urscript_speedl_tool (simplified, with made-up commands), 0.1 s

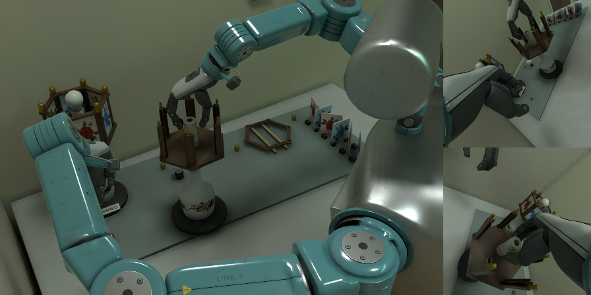R -98 620 919, -1 100 1, -100 -1 8, 35, tips 15 22 124, 24 72 125, 6 72 125. L -257 614 693, 0 100 0, -2 0 -100, 34, tips 15 -22 124, 24 -71 125, 7 -71 125. Base. Camera 927, -3 60 80, 100 5 0

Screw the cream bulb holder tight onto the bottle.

right: speedl(in_tool([0.000, 0.009, 0.003, 0.03, 0.02, -1.81]), a=5)
right: rq_move(161)
right: set_thumb([0.000, 0.000, 0.000])
right: set_index([0.000, 0.000, 0.000])
right: set_middle([0.000, 0.000, 0.000])
left: speedl(in_tool([0.000, 0.000, 0.000, 0.00, 0.00, 0.00]), a=5)
left: rq_move(165)
left: set_thumb([0.000, 0.000, 0.000])
left: set_index([0.000, 0.000, 0.000])
left: set_middle([0.000, 0.000, 0.000])
set_base([0.000, 0.000, 0.00])
